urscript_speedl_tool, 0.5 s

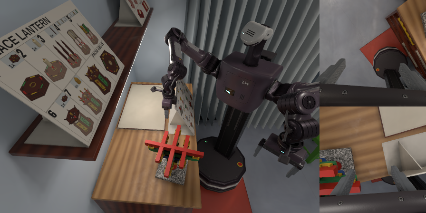R 30 725 709, 0 100 -1, 27 0 96, 73. L 412 627 325, -1 100 -1, -70 0 71, 110. Base. Camera 1806, -2 69 72, 100 3 0

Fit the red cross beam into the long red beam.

speedl(in_tool([0.011, 0.019, 0.000, 0.00, 0.00, 0.00]), a=5) # right
rq_move(78) # right
speedl(in_tool([0.001, -0.002, 0.001, 0.00, 0.00, 0.00]), a=5) # left
rq_move(0) # left
set_base([0.000, 0.000, 0.000])
